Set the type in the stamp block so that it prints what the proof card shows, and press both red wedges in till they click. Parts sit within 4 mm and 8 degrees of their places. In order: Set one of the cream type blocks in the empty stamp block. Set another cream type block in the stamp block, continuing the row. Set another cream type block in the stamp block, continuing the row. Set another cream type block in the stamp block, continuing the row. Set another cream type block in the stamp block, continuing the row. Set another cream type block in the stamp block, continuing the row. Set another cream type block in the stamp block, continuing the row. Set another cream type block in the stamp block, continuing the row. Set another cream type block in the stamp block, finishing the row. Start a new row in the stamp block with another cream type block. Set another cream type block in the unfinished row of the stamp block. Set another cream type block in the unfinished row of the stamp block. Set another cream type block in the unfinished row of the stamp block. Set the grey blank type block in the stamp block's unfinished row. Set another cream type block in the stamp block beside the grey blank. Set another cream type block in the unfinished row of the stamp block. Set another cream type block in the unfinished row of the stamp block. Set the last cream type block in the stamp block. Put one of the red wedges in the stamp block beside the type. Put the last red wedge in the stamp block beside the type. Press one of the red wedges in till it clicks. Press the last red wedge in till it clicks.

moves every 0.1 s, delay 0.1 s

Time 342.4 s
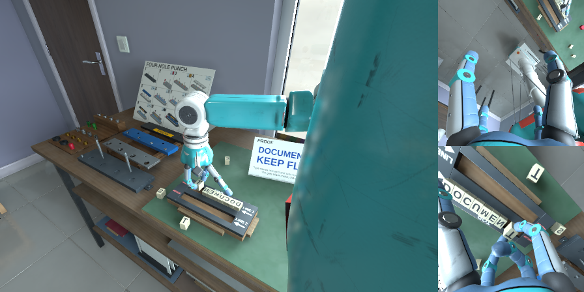C532 R485596354498600500422499563073t500396601i516500624m500483579r483500624e554533332 L450498274501600499550500587126t500573623i573500623m500427623r427500623e415452211 E440532

R502505501500496500500
R503506502500497500500
R503506502
R503506502
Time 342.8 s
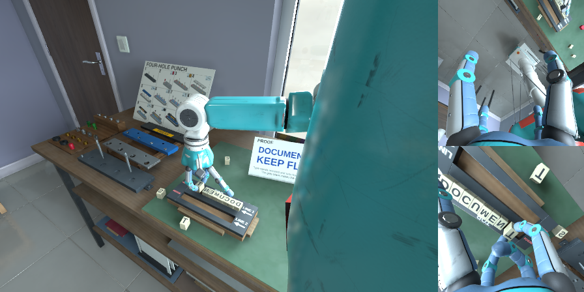C532 R486598355498600500420499560073t500396601i516500624m500483579r483500624e554533332 L450498274501600499550500587126t500573623i573500623m500427623r427500623e415452211 E440532

R503506502
R503505500
R502505498
hold
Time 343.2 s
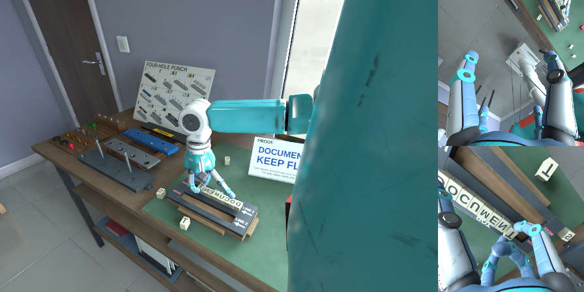C532 R487601355498600500420499559073t500396601i516500624m500483579r483500624e554534332 L450498274501600499550500587126t500573623i573500623m500427623r427500623e415452211 E440532

hold
hold
Ri504500500r496500500
hold
hold
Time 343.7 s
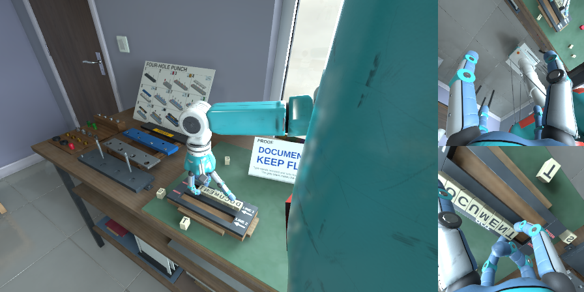C532 R487602355498600500420499559073t500396601i516500624m500483579r483500625e554534331 L450498274501600499550500587126t500573623i573500623m500427623r427500623e415452211 E440532

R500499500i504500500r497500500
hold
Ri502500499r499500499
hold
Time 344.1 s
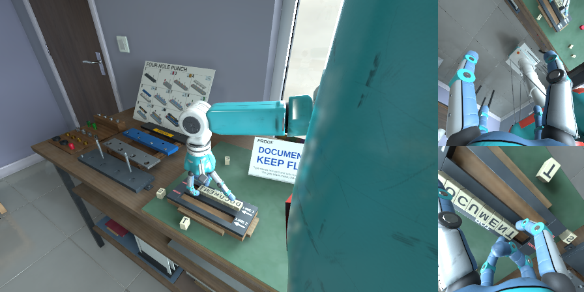C532 R487602355498600500420499559073t500396601i520500624m500483579r479500624e554534331 L450498274501600499550500587126t500573623i573500623m500427623r427500623e415452211 E440532

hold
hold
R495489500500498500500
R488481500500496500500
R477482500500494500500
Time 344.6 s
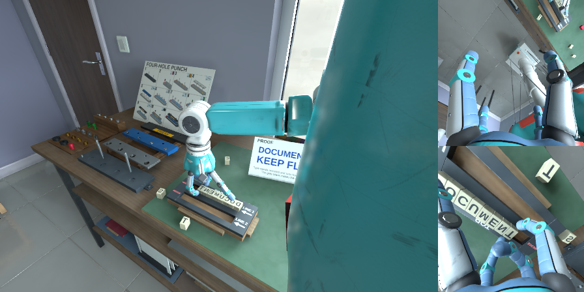C532 R486601355499600500419499559073t500396601i521500623m500483579r479500623e554534332 L450498274501600499550500587126t500573623i573500623m500427623r427500623e415452211 E440532

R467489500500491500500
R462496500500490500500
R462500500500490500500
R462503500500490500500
